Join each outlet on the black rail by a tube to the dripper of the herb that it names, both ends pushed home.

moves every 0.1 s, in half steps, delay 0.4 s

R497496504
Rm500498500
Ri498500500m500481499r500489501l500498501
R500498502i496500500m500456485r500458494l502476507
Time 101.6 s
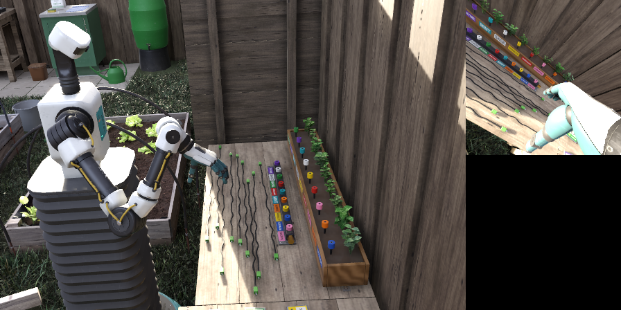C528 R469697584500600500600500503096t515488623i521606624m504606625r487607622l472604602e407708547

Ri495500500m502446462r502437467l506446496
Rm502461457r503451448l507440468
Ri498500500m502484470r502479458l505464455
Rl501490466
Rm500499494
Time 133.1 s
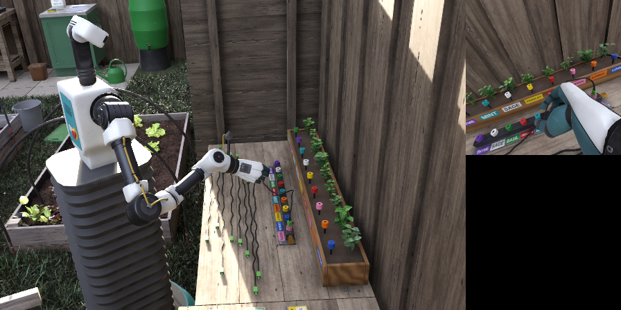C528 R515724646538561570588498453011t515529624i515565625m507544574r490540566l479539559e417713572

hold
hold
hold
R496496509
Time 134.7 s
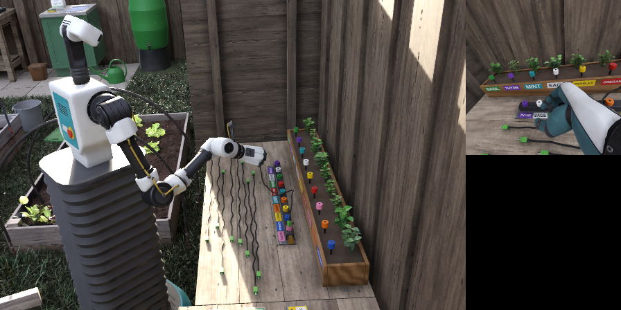C528 R516735688513571570599498484011t515529624i515565625m507544574r490540566l479539559e420727621

R501558543
R499544522
R496524507
hold
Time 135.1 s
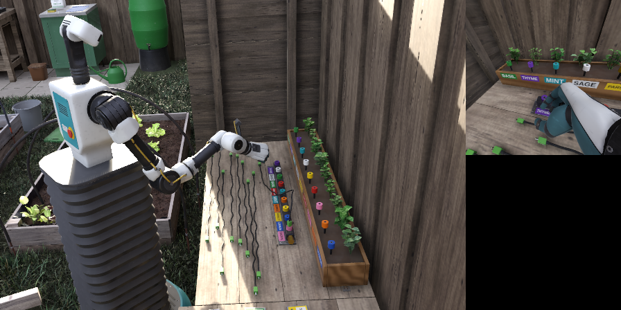C528 R518745706501576565600500499011t515529624i515565625m507544574r490540566l479539559e424724638

hold
hold
hold
R496496499
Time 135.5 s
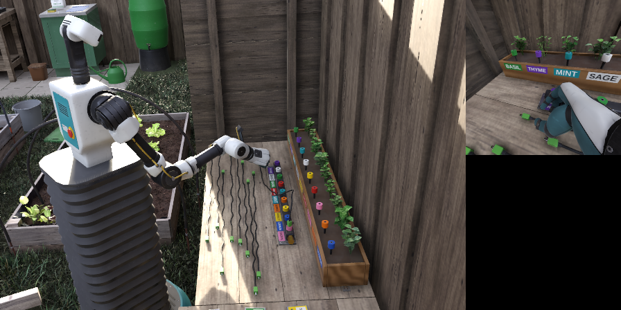C528 R519753711500576564600500501011t515529624i515565625m507544574r490540566l479539559e423724641

R496494497
hold
R498496498
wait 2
R496504518
R497512534
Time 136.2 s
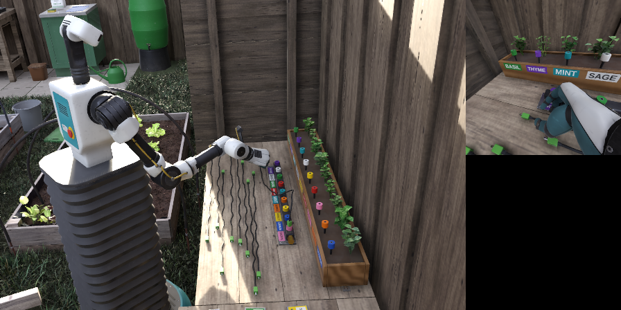C528 R519753710500576565600500501011t515529624i515565625m507544574r490540566l479539559e423724641

R497522553
R498528557498500500500
R497530544
R498524522
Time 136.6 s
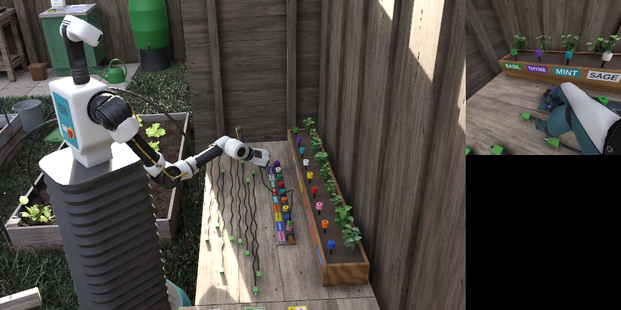C528 R518755713499576565600500501011t515529624i515565625m507544574r490540566l479539559e423723643

R497514505
hold
hold
R498498498
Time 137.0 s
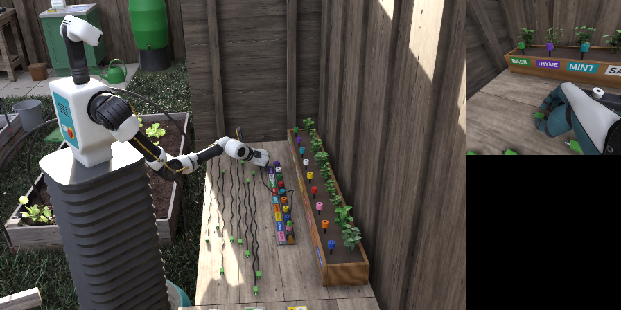C528 R518761722499577564600500501011t515529624i515565625m507544574r490540566l479539559e424721651

hold
R498498498
hold
hold
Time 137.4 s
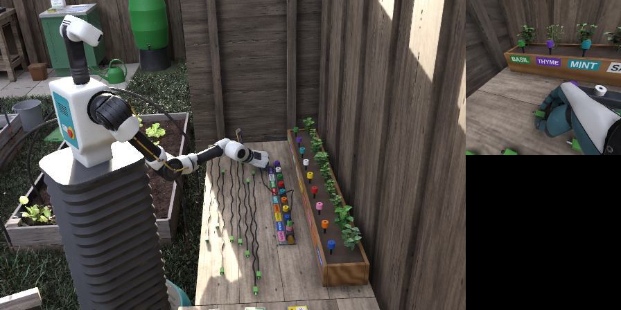C528 R518762722500577564600500501011t515529624i515565625m507544574r490540566l479539559e424721651

Rt500504500i500497500
hold
Rt500504500i500496500
Rt500504500i500496500
Rt500504500
Rt500504500i501496500
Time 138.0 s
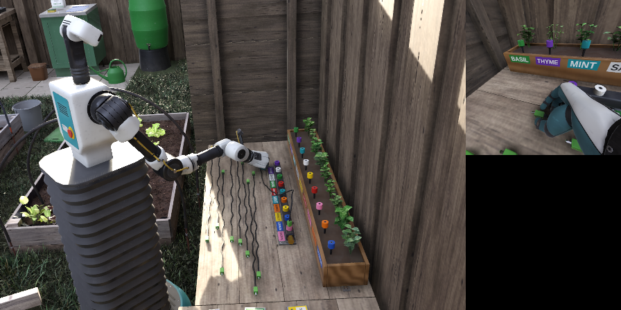C528 R519762722500577564600500501007t515531624i515563625m507544574r490540566l479539559e424721651

Rt500504499i501495499
Rt501514495i502485495m500500497r500501498l500500498
Rt502524490i504476489r500500497
Rt503526488i505475487m500500497r500500497l501500497
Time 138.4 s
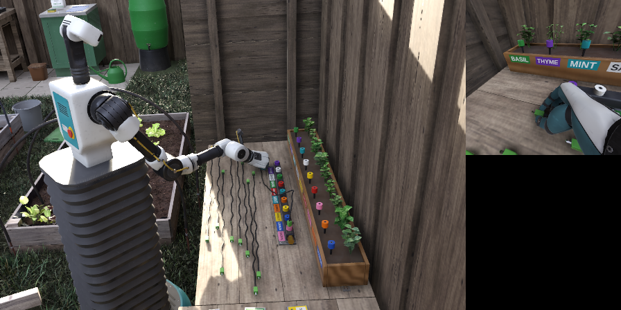C528 R519762722500577564600500501003t515535625i516560626m507544574r490540566l479539559e424721651

Rt503527488i505473487m500500497r500500497
Rm500500497r500500497l501501498
Rt504526489m500500497r500500497l501501498
Rm500500497r500500497l500500498
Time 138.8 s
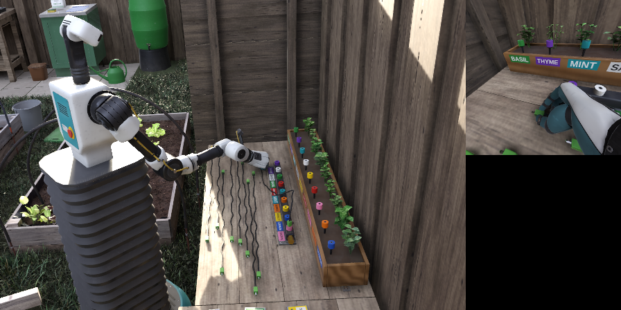C528 R519762722500577564600500501000t515537624i517558625m507544571r490540563l479539557e424721651

Ri505474488m500500497l500500498
Rm500500497r500501497l500500498
R496486499
R496464497m500500497l500501498
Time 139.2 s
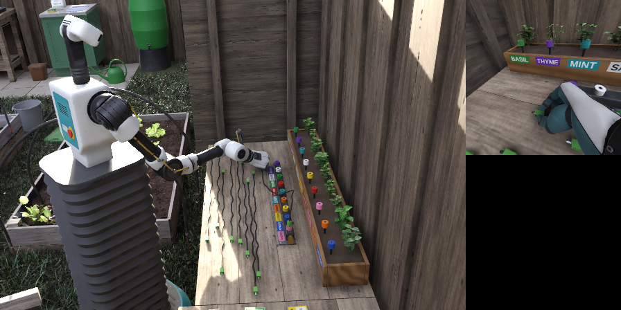C528 R519762722500577564600500501000t514536624i516558625m507544567r490540560l479540554e424721651

R498438489500498500500
R501414478t505526488m500501498r499501499l500501499
R502408470493494494500
R501420467482486488500
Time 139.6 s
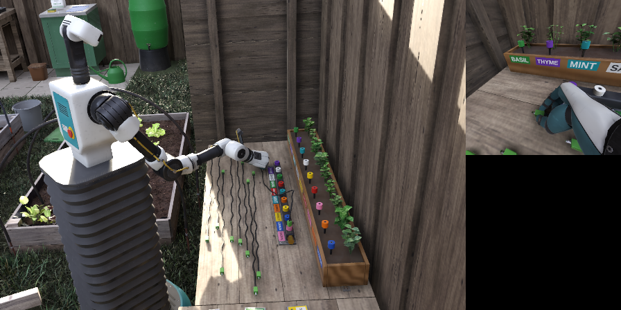C528 R518759721500577564600500501000t514537624i516558625m507544564r490541557l479540552e424721650

R498442469475480485500
R497458475473478482500
R497468477473478482500
R496472479473478482500
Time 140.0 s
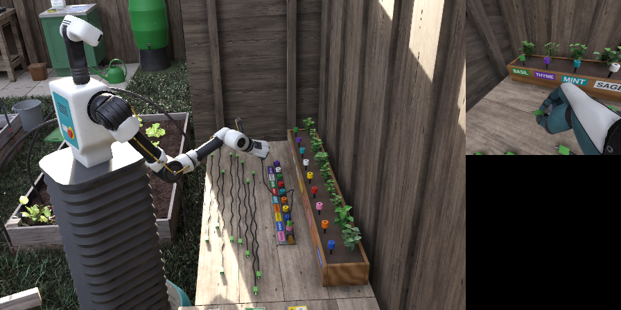C528 R519744716500580560600496506000t515537624i516558625m507545562r490542556l478541551e425721647

R496472479471478482500
R496472479471478482500
R496472479473478484500
R496472479473478484500
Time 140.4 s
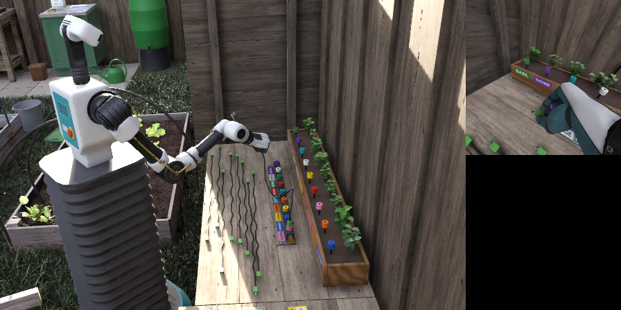C528 R519737710502590544596487523000t515537624i516558625m507545562r490542556l478541551e427721645

R494474478473478482500
R494474478473478482500
R494474478473480482500
R496472479473480482500
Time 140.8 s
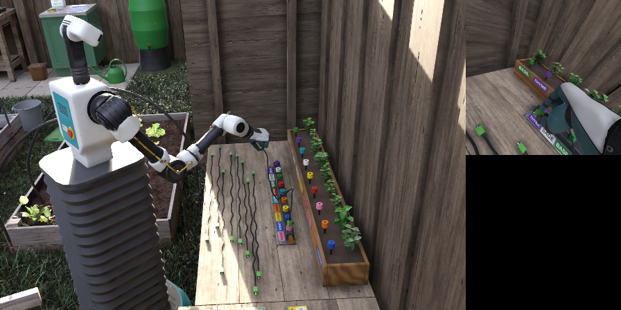C528 R519733705508596526590482540000t515537624i516558625m507545562r490542556l478541551e429720646

R494474478473478482500
R494476478473478484500
R493478482477482485500
R495482487482486488500
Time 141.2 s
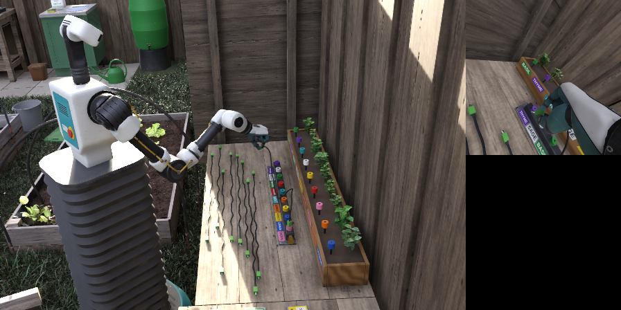C528 R519728700518598509580480557000t515537624i516558625m507545562r490542556l478541551e429720646

R496488491489492494500
R497492495495496497500
hold
hold
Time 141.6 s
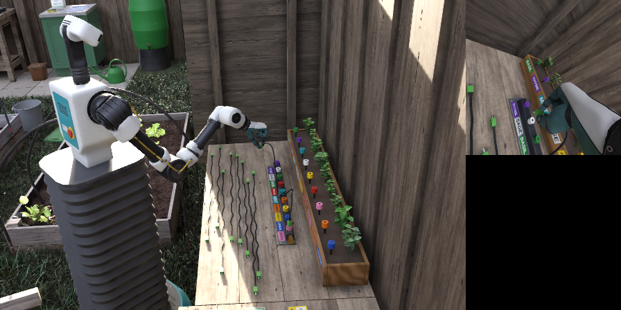C528 R519724696528596497569482570000t515537624i516558625m507545562r490542556l478541551e429720646

hold
B499498499
B495493496
B490487491
B485480486
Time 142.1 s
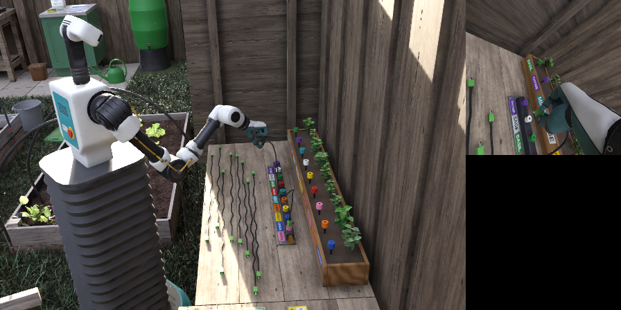C528 R519724695529595495568483571000t515537624i516558625m507545562r490542556l478541551e429720646

B481474481
B477469478
B474467476
B473465475
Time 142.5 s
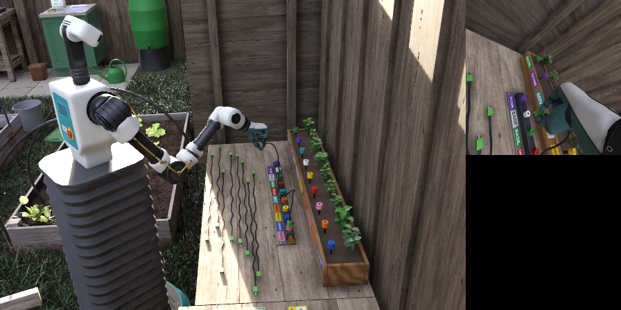C528 R520723686529595494570483570000t515537624i516558625m507545562r490542556l478541551e429720637

B473465475
B474466475
B476469477
B479474480
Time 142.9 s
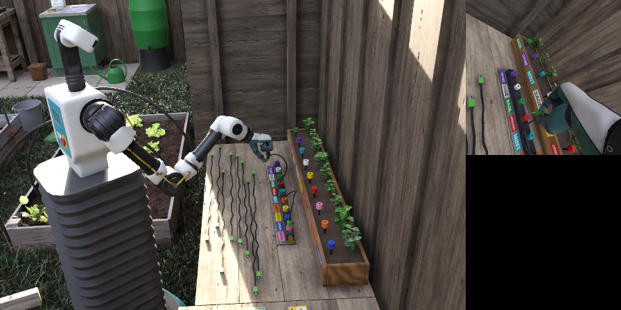C528 R522724656529595492574483565000t515537624i516558625m507545562r490542556l478541551e429720615

B483478484
B488484489
B493491494
hold
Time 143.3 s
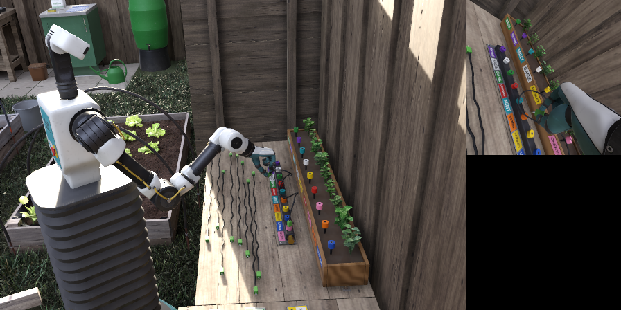C528 R523724628528595490578483560000t515537624i516558625m507545562r490542556l478541551e426720594

hold
hold
hold
hold
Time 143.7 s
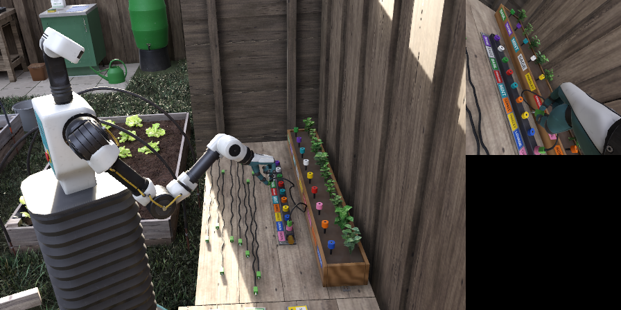C528 R522723618528595490580483558000t515537624i516558625m507545562r490542556l478541551e425720587

hold
hold
hold
hold
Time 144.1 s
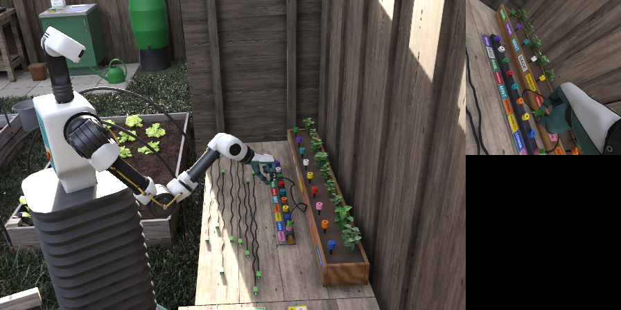C528 R522724619528595490580483558000t515537624i516558625m507545562r490542556l478541551e425720587

R508492491495496497500
R521488476488494491500
R537482459480490486500
R545480450475486483500t504525489i505473487r500501500l500501500
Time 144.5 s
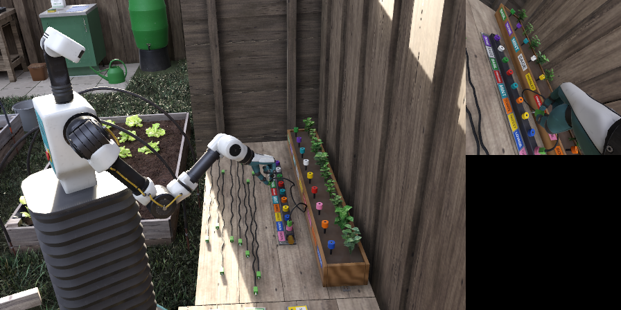C528 R522724619528595490580483558000t515537624i516558625m507545562r490542556l478541551e425720587

R552476445471482482500
R553476443472482480500
R555476442472482480500
R556480444472484480500
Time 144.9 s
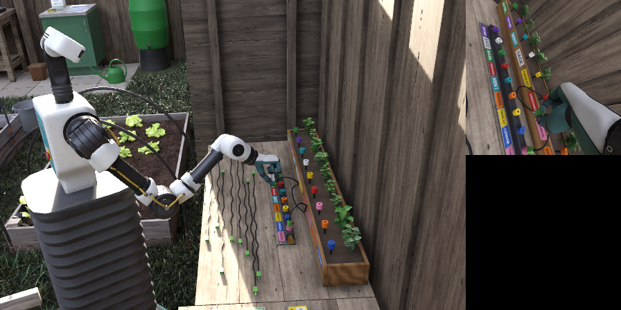C528 R529721612537591480574484565000t515537624i516558625m507545562r490542556l478541551e429718582

R572488449475486483500
R586500461479488485500
R595516475488492491500
R589530492
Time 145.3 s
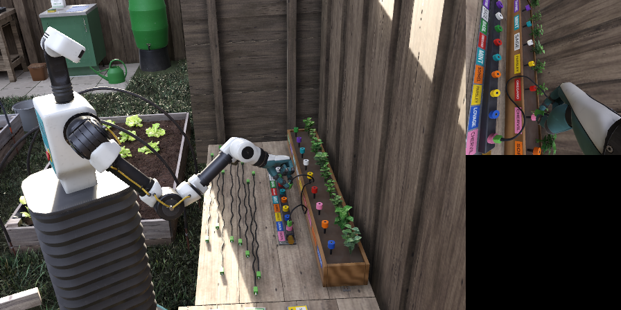C528 R542717600551580469563489577000t515537624i517558625m507545562r490543556l478542551e435714575

R559538500498500498500
R526538503
R504524503
R498506502
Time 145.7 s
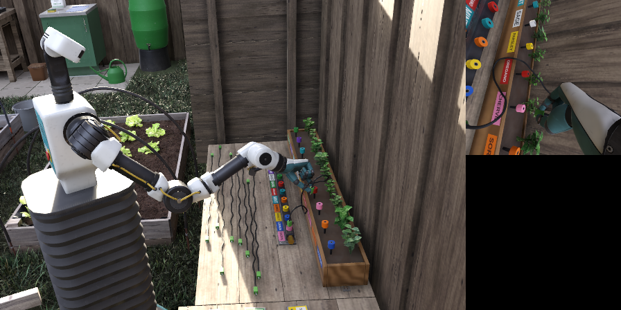C528 R561720593558573464558493581000t515537624i517558625m507545562r490543556l478542551e445704577

hold
hold
Rt505525489
hold
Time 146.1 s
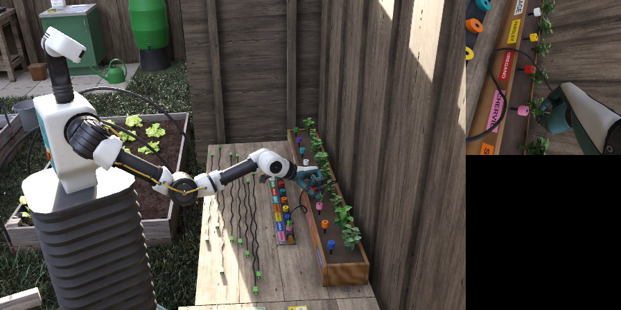C528 R565725594559572464558493581000t515537624i517558625m507545562r490543556l478542551e446702579

hold
R495494503
hold
hold
hold
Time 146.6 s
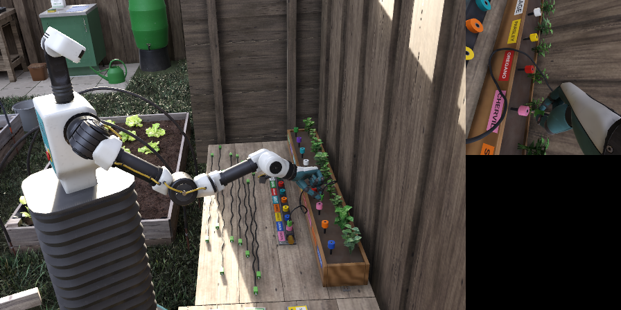C528 R565726594559572464558493581000t516537624i517558625m507545562r490543556l478542551e446702579

R498502500
R498506500500500498500
R498508500
R496508499500500498500
R496508499503500496500
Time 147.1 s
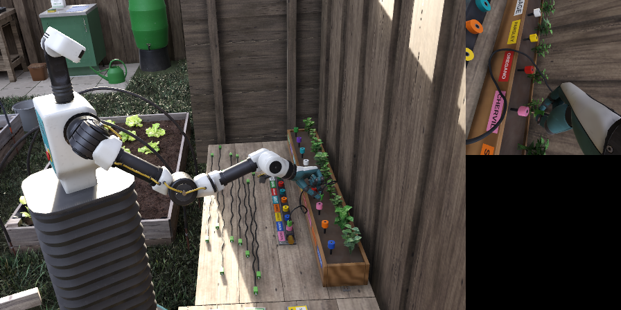C528 R565726594559572464558493581000t516537624i517558625m507545562r490543556l478542551e446702579

R496508499505498495500
R494510499506494493500
R494514499504492491500
R492520500501502486500
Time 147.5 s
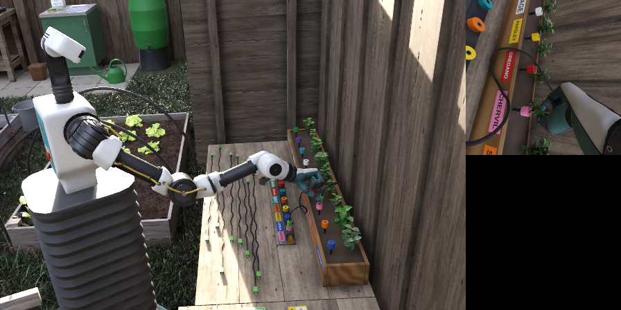C528 R565728594559572464558492581000t516537624i517558625m507545562r490543556l478542551e446703579

R491524502496514479500
R491528506491520476500t507524490
R491530506490518478500
R493530505495504487500
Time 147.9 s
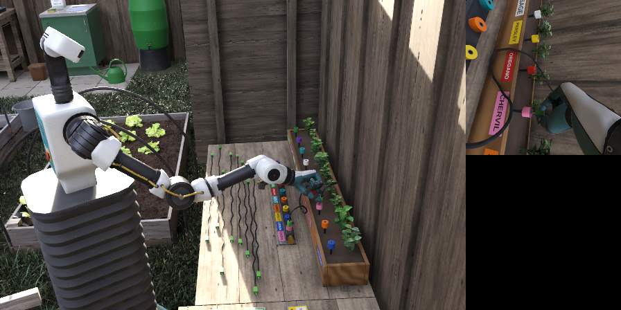C528 R565729594565569469555486582000t514537624i516558625m507545562r490543556l478542551e443706576

R496530499499492496500
R501518494t505526489
R501504496500496500500
hold
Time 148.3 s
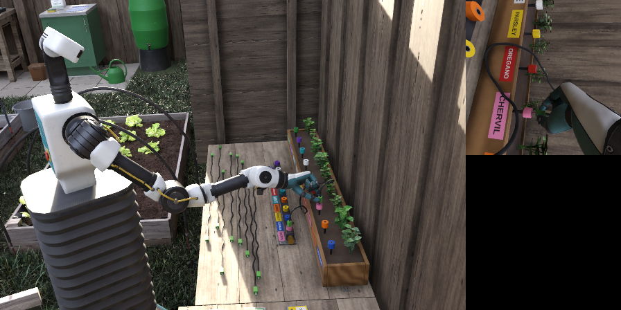C528 R563729595572555458561479577000t513537623i516559625m507545562r490543556l478542551e438711579

hold
hold
R498500500500500502500
R498496500501500504500
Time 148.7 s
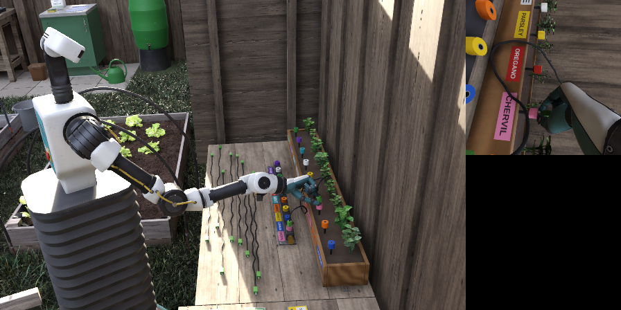C528 R564732594574555462557478579000t513537624i517558625m507545562r490543556l478542551e437712578

R498494502501500506500
R498490502501500506500
R497488504501498504500
R498486502501498504500
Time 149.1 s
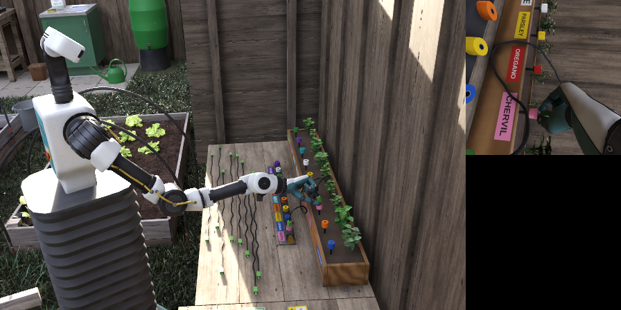C528 R564732594574555462557479579000t513537624i517558625m507545562r490543556l478542551e437712577

R498486502501500504500
R498488502503500507500
R498490502
R498490500503498507500
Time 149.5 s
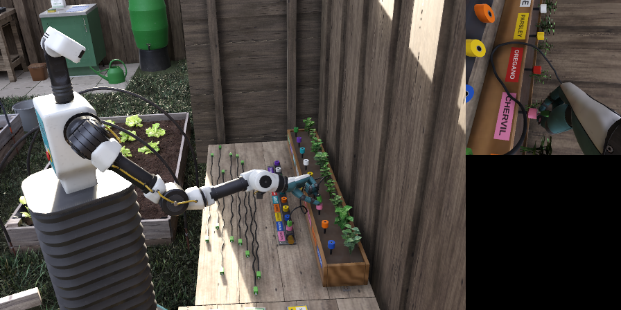C528 R564731595572559463557480580000t513537624i517558625m507545562r490543556l478542551e438711577

R498492500
R500492500501498506500
R498494500503500507500
R498492500503500507500
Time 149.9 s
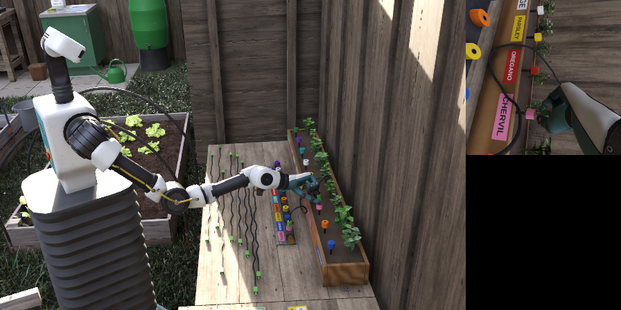C528 R564731595570562464557481580000t513537624i517558625m507545562r490543556l478542551e439710577

R498492500503498507500
R500492500501498506500
R500492500501500506500
R498494502503500507500
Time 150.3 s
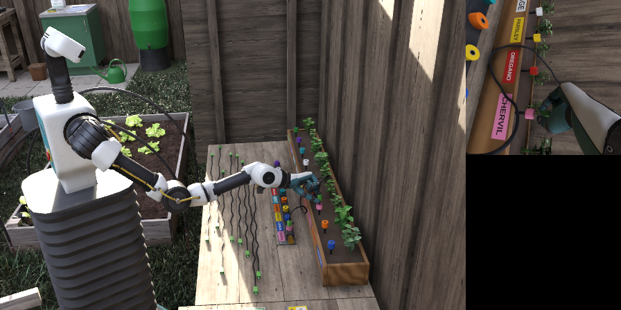C528 R564730595567565465558483580000t513537624i517558625m507545562r490543556l478542551e441708577

R498492502503498507500
R498492500501498506500
hold
hold
